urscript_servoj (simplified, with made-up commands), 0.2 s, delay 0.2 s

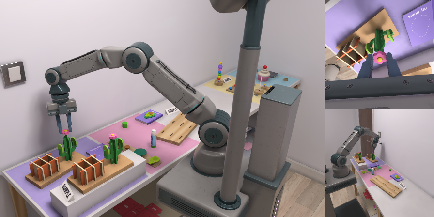R joints -20 46 2 68 8 74 49, 613 247 166, -18 10 -98, -51 -86 0, 27. Torso joints 505. Base. Camera -350 940 831, 51 -74 -45, -82 -58 2
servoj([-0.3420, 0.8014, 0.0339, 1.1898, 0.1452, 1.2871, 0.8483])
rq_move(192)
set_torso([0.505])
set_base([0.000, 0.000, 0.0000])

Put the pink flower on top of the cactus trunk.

servoj([-0.3421, 0.8059, 0.0342, 1.1928, 0.1435, 1.2782, 0.8432])
rq_move(255)
set_base([0.000, 0.000, 0.0004])
